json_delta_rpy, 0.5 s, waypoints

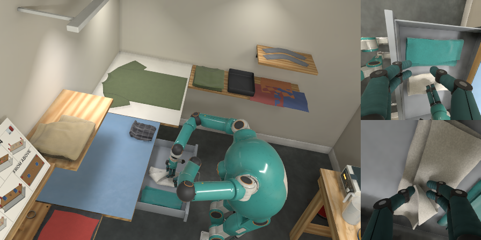R 475 -89 736, 13 1 -99, -42 91 -5, 22, tips 0 -20 145, 12 20 147, -12 18 147. L 383 97 852, 21 0 -98, 98 -1 21, 36, tips 0 27 145, 12 -26 146, -12 -26 146. Base. Camera 423 1268 2351, 2 -77 -64, -98 -13 13

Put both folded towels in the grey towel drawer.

{"right": {"position": {"x": 0.0, "y": 0.1, "z": 0.1}, "grip": 0.03, "thumb": {"thumb_x": 0.0, "thumb_y": 9.5, "thumb_z": 0.0}, "index": {"index_x": 0.0, "index_y": -9.2, "index_z": 0.0}, "middle": {"middle_x": 0.0, "middle_y": -11.0, "middle_z": -0.9}}, "left": {"thumb": {"thumb_x": 0.0, "thumb_y": 0.0, "thumb_z": 0.1}, "index": {"index_x": 0.0, "index_y": 0.2, "index_z": 0.0}, "middle": {"middle_x": 0.0, "middle_y": -0.5, "middle_z": -0.3}}}
